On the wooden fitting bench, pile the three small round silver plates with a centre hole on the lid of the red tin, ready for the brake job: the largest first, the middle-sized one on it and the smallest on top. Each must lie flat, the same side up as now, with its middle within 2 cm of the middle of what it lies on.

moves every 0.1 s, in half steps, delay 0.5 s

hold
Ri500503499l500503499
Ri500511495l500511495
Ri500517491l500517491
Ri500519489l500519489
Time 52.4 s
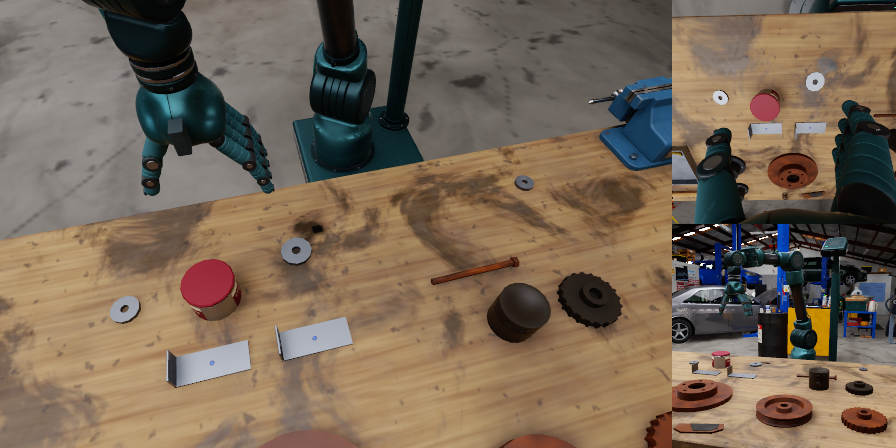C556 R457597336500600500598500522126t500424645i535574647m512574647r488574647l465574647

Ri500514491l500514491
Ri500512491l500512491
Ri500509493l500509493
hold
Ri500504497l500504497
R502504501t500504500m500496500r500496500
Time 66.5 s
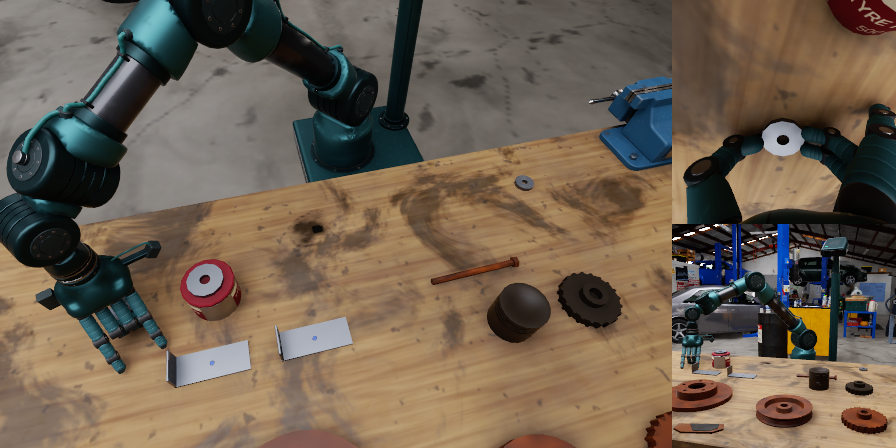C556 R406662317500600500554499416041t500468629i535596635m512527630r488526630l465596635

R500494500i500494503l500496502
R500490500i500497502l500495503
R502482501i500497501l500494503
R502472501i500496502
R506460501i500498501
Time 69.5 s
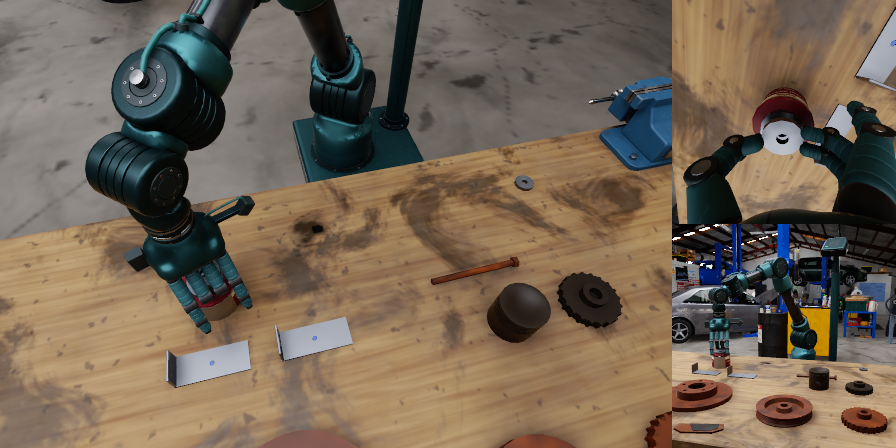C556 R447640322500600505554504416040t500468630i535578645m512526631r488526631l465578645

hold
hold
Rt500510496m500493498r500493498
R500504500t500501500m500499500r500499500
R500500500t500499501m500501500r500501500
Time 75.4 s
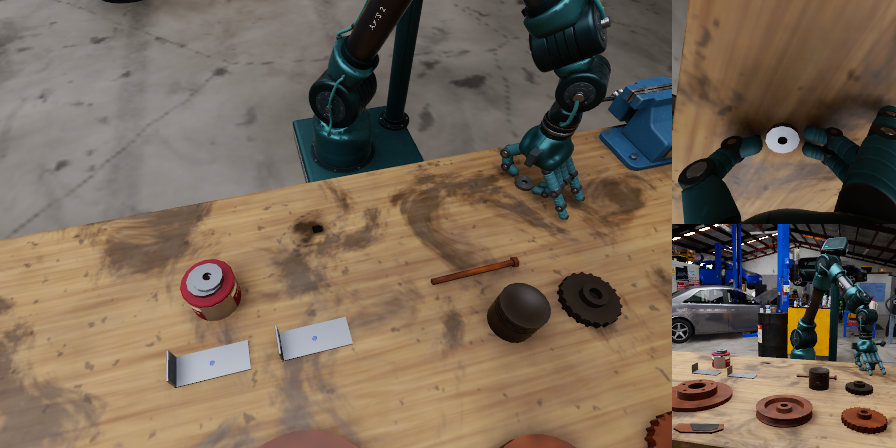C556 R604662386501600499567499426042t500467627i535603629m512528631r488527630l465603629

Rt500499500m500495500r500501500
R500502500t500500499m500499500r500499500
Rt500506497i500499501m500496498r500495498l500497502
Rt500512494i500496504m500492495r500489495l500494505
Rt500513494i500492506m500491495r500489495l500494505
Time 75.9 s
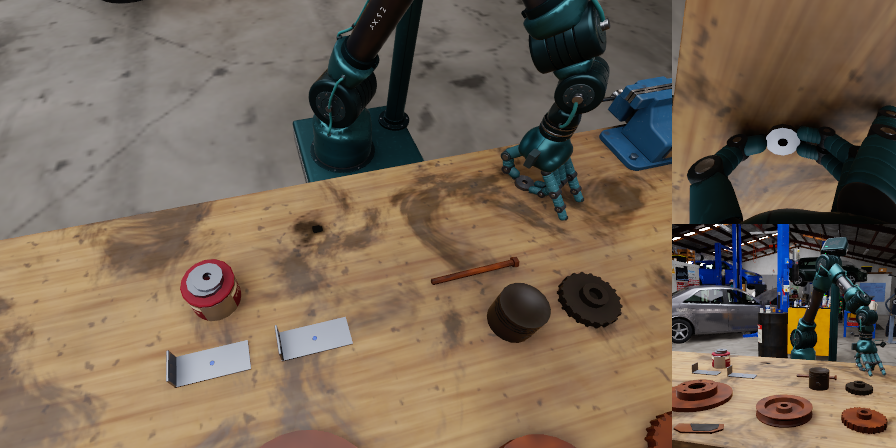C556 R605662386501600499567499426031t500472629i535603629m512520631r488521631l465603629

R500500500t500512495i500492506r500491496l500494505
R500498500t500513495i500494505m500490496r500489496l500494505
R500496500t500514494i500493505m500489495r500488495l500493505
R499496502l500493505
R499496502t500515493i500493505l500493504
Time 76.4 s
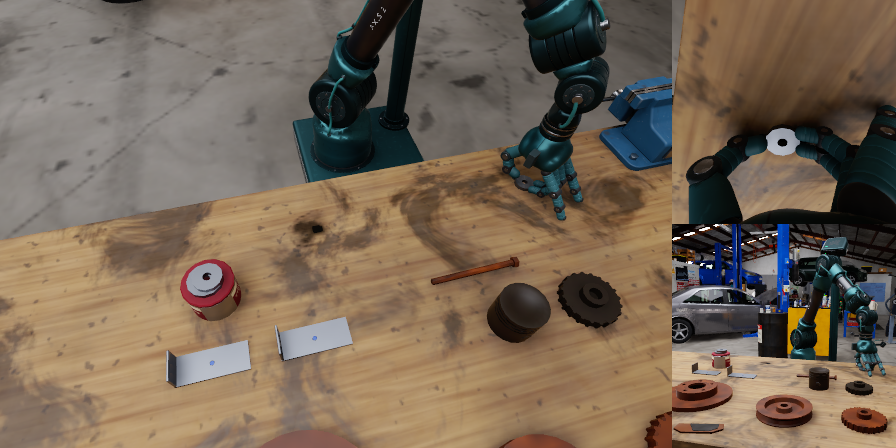C556 R604662386501600499567499426030t500472628i535599633m512520631r488521630l465598633

R500496500i500493504m500489495l500493504
R500494500i500493504r500488495l500493504
R500492500t500516492m500488494r500487494l500493504
R498484499i500494503l500493504
R496472498i500494503m500487494l500493504
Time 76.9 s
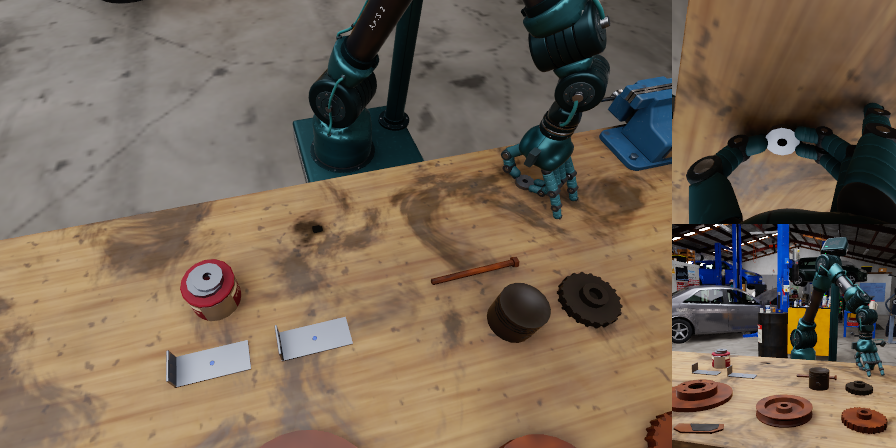C556 R604661386501600499567499426030t500472629i535591638m512519631r488521631l465590638

R493460497i500494503r500486494l500494503
R487448494t500517491i500495502m500486493r500486493
R476440491
R465432485
R452428479
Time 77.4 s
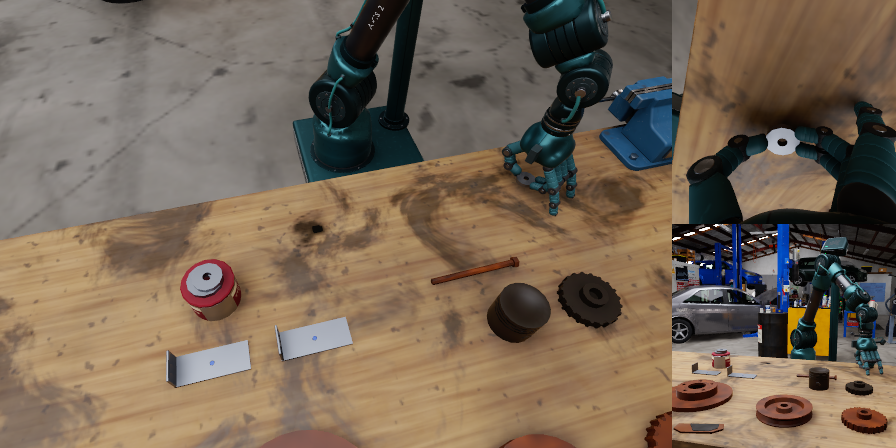C556 R604657386501600499567499426029t500472629i535582643m512519631r488521631l465581644

R439426475
R424434468
R413448463501500503500
R404466461
R398482458
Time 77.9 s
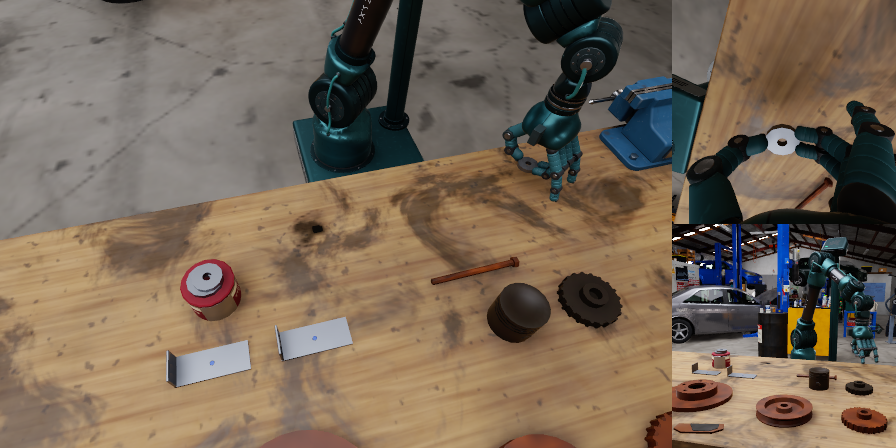C556 R597642383501600499567499426029t500472629i535578645m512519631r488521631l465578645

R396494457501500503500
R396498457
R394500458501500503500
R395500456501500503500
R396502457
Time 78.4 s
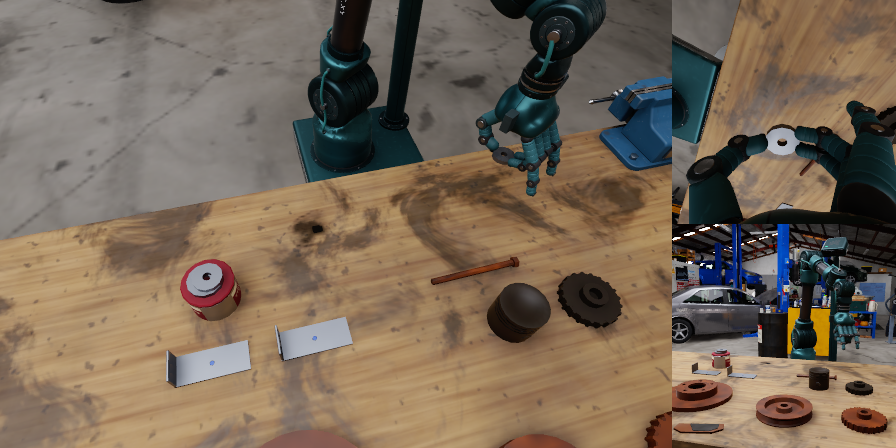C556 R571630373501600500567499426029t500472629i535578645m512519631r488521631l465578645

R396500457501500503500
R395500456503500504500
R395500454
R395500454500500504500
R395500456500500504500
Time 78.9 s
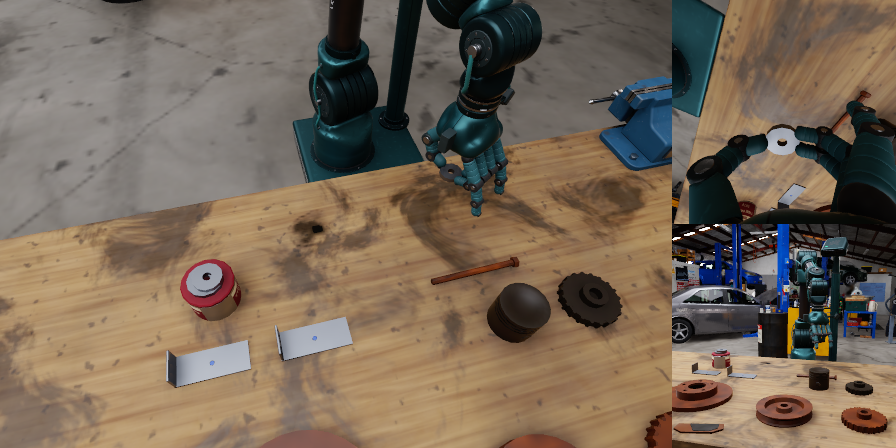C556 R547630363500600501567501426029t500472629i535578645m512519631r488521631l465578645

R396502457
R397502455501500503500
R397500455
R394500454501500503500
R395500456501500503500
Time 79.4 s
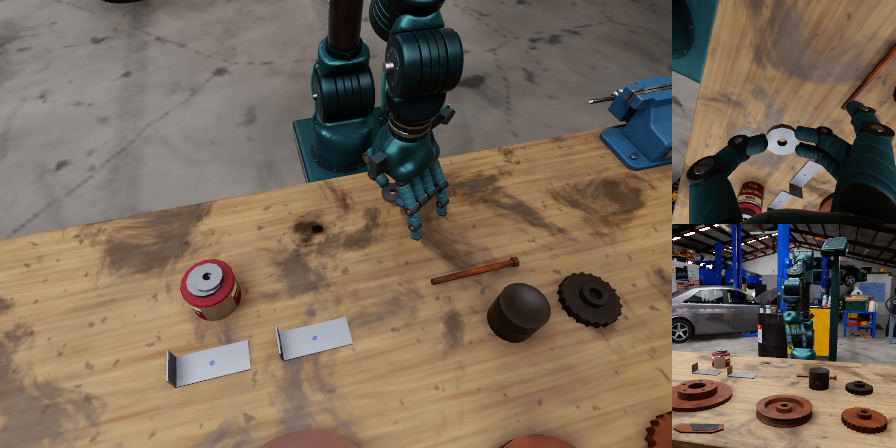C556 R520630352498600503567503426029t500472629i535578645m512519631r488521631l465578645

R397502455
R395500454500500504500
R396500457
R396500457501500503500
R395502456
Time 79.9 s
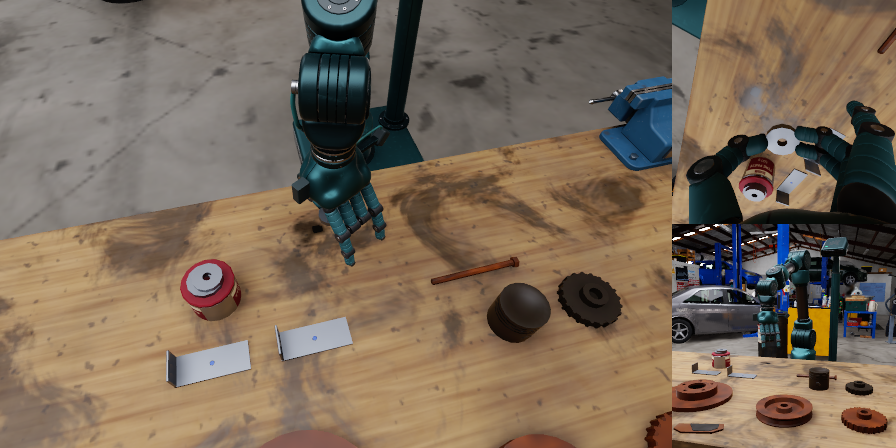C556 R493630341498600504567505426029t500472629i535578645m512519631r488521631l465578645

R399502456
R403506458
R419510466
R442512477
R468512487
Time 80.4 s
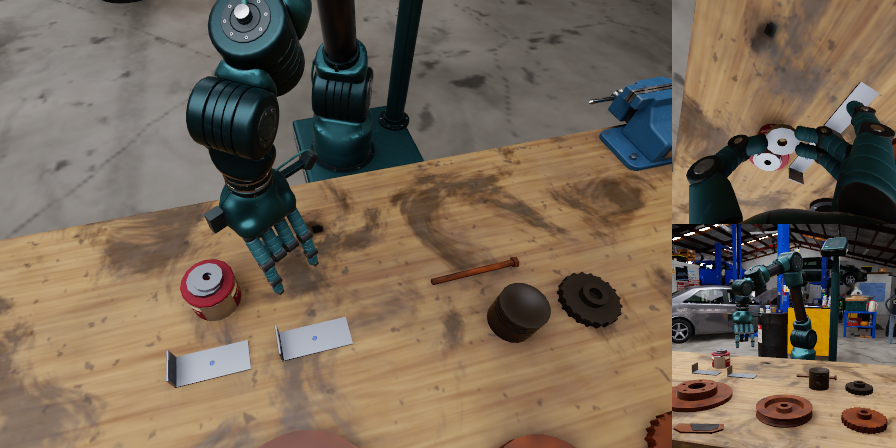C556 R466630330496600505567506426029t500472629i535578645m512519631r488521631l465578645

R486510493
R495504497
hold
hold
hold
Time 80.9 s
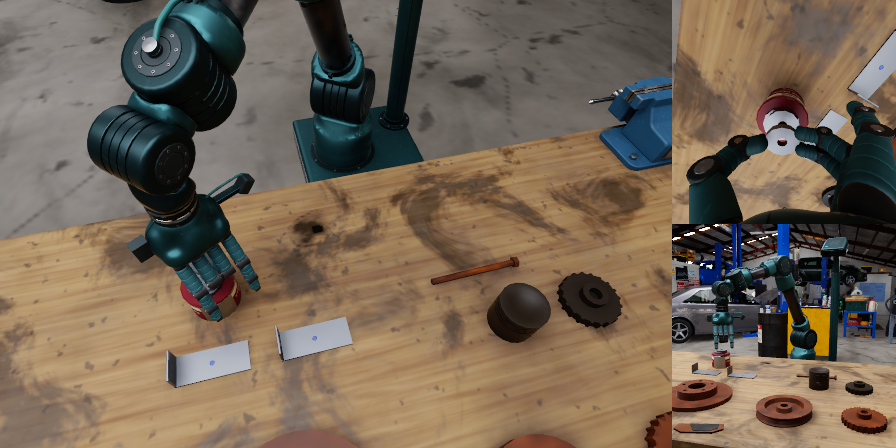C556 R448632322496600505567506426029t500472629i535578645m512519631r488521631l465578645

R502514501498500499500
R502528501497500496500
R499536502495500496500
R499534502495500496500
R499526502
R500520500
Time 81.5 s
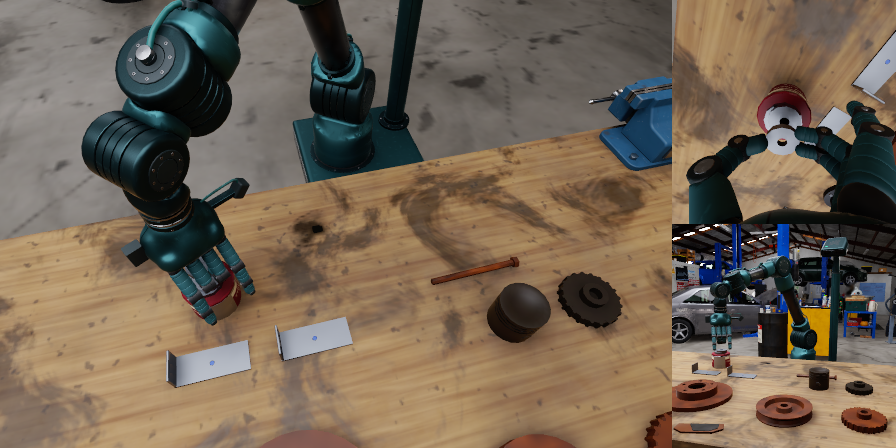C556 R447634322496600504567506426029t500472629i535578645m512519631r488521631l465578645

R500512500
R500510500
hold
hold
Rt500509496m500493497r500493497
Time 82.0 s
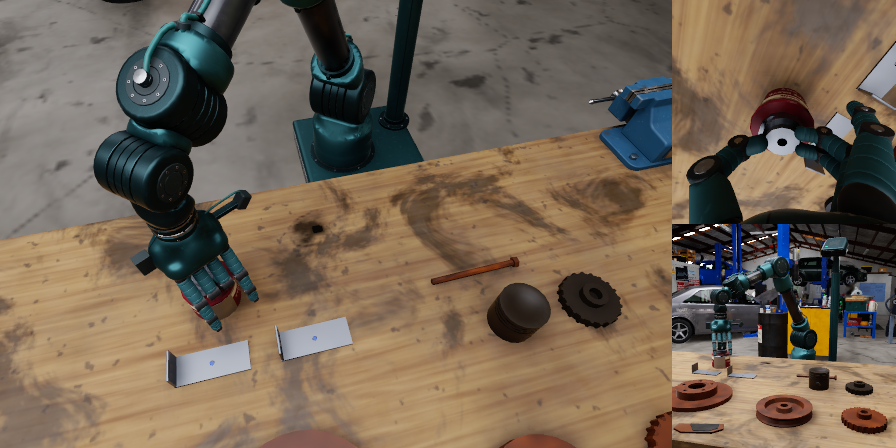C556 R447641322499600502567502426029t500472629i535578645m512519631r488521630l465578645

Rt500501500m500499500r500499500
R500508500t500499500m500501500r500501500
hold
Rt500499500m500502500r500501500
Rt500498500r500502500
Rt500494501i500502499m500507501r500506501l500502499
Rt500491501i500512494m500513501r500511501l500513493
Rt500488506i500517491m500519504r500516504l500516491
Rt500484511i500514492m500523509r500517507l500516490
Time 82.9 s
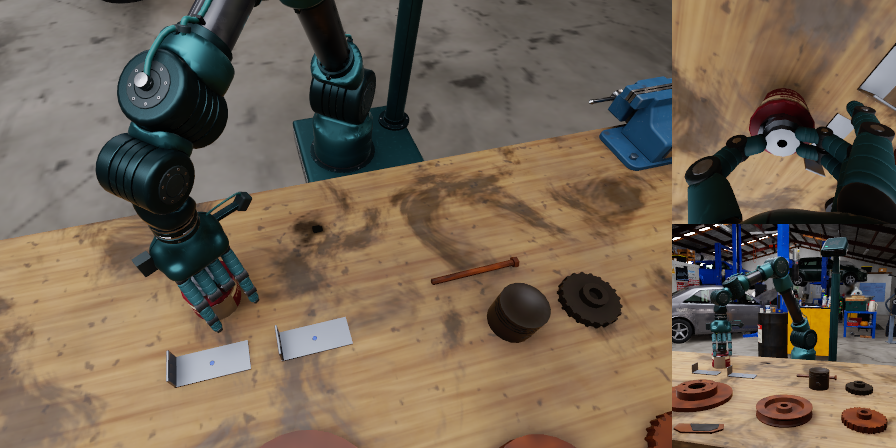C556 R447642322499600502567502426033t500470628i535578645m512520630r488522630l465578645

Rt500488513i500513491m500516511r500515512l500513491
Rt500491511i500509493m500510512r500506511l500510492
Rt500492507i500507494r500507509
Rt500491504i500504496m500506505r500507505
Rt500489502m500508502r500511503l500504497
Rt500489500i500504496m500510501r500511501l500503498
Rt500489499i500504496m500511500r500512500l500504497
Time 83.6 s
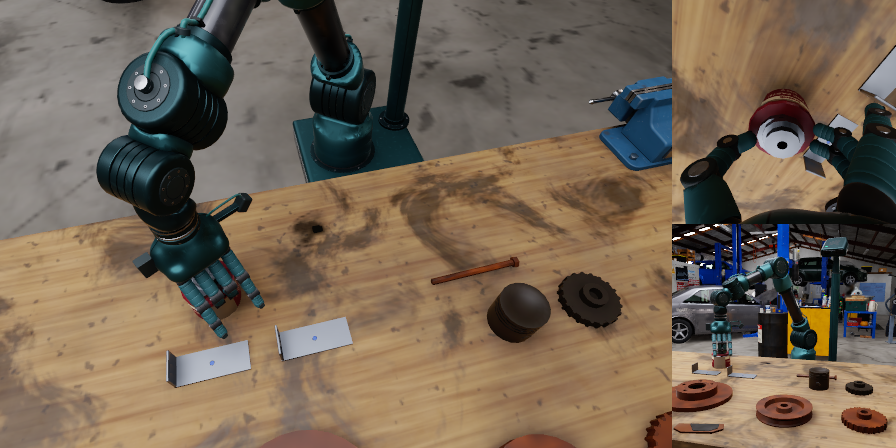C556 R447642322499600502567502426071t500455639i535597634m512545640r488543639l465598633

Rt500488499i500504496m500511500r500512500l500501499
Rt500488500m500512500r500512500
Rt500488500m500511500r500511500
Rt500493501m500509500r500509500
Ri500504496r500505500
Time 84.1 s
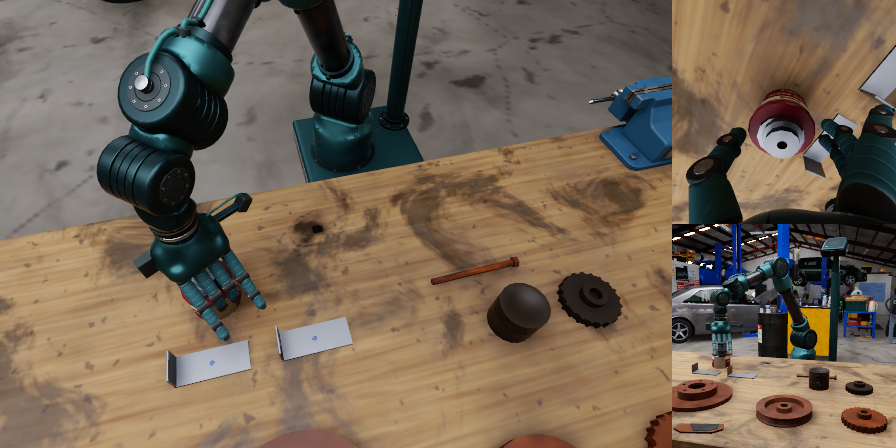C556 R447642322499600502567502426097t500440645i535599632m512556647r488556647l465602630

Rt500497500
hold
R500498500
R500496500i500504496
R500490500
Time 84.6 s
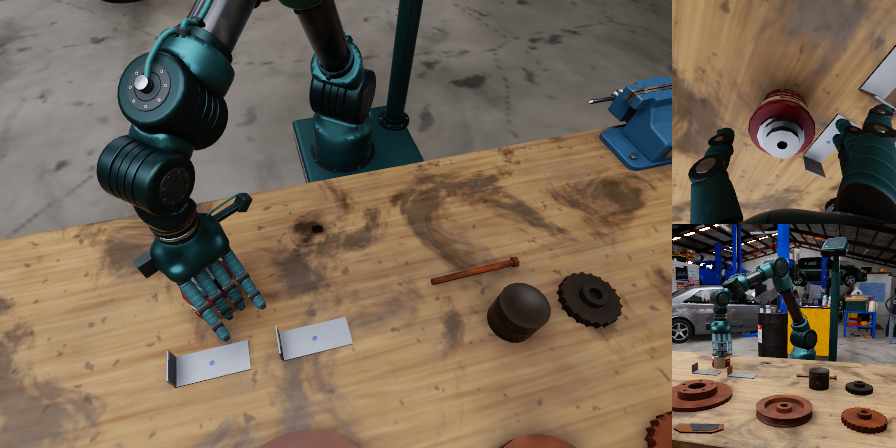C556 R447642322499600502567502426126t500426645i535598633m512573647r488573646l465602629

R500486500
R500476500
R500462500i500504496
R500440500i500506494
R500422500498500499500
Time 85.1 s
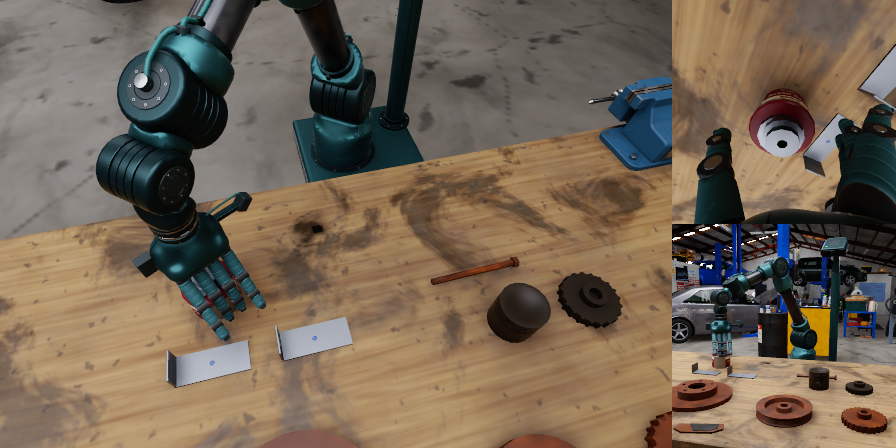C556 R447641322499600502567502426126t500424645i535598633m512574647r488574647l465602629

R500414500
R500412500499500497500i500504496
R500424500499500497500
R500446500
R500468500
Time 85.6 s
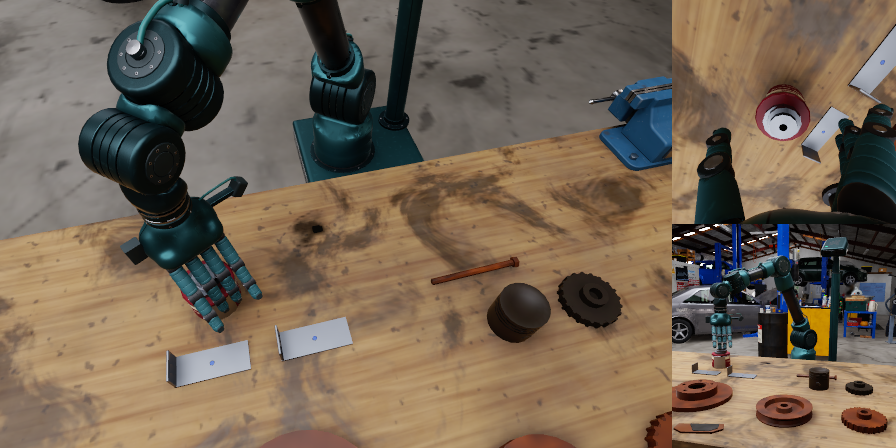C556 R447629322499600501567502426126t500424645i535599633m512574647r488574647l465602629

R500484500500500500500
R500492500i500504496
hold
hold
hold
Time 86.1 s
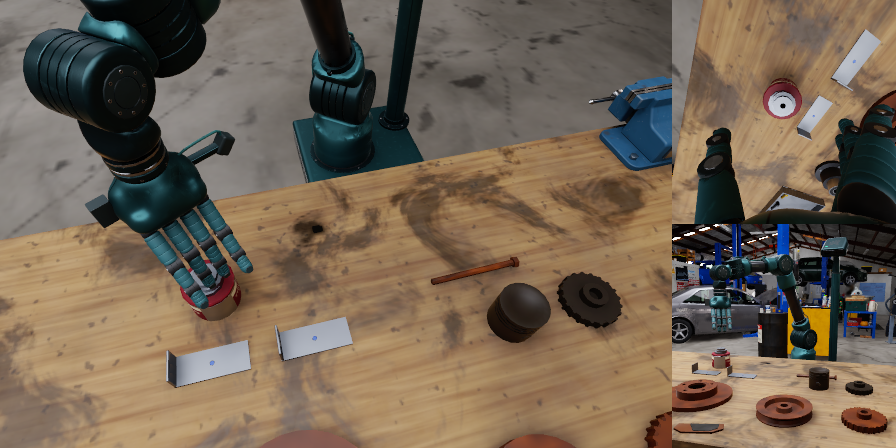C556 R447612322500600500567500426126t500424645i535598633m512574647r488574647l465602629

Ri500504496
hold
hold
hold
Ri500504496
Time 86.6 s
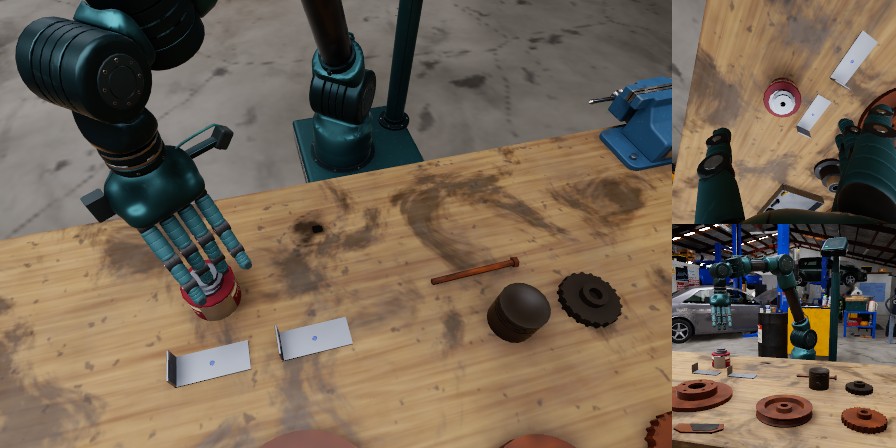C556 R447611322500600500567500426126t500424645i535598633m512574647r488574647l465602629

hold
hold
hold
Ri500504496
hold
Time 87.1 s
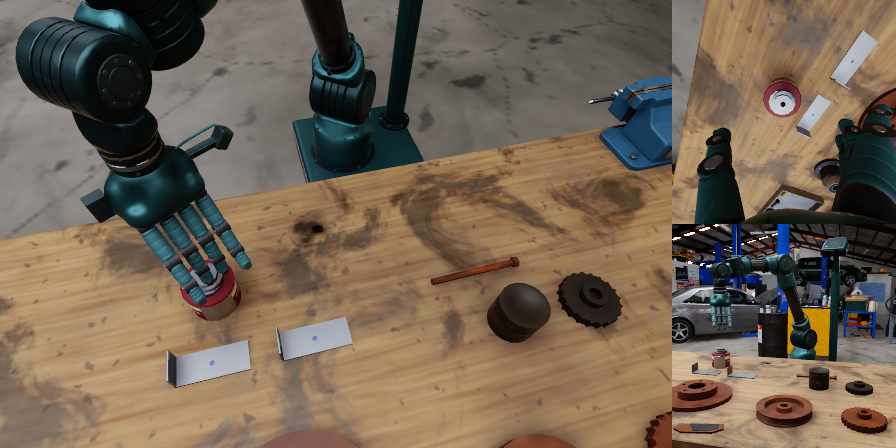C556 R447611322500600500567500426126t500424645i535598633m512574647r488574647l465602629

hold
hold
hold
Ri500504496
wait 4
Ri500504497
hold
hold
Ri500504496
hold
Ri500504497
hold
hold
Ri500501499
done
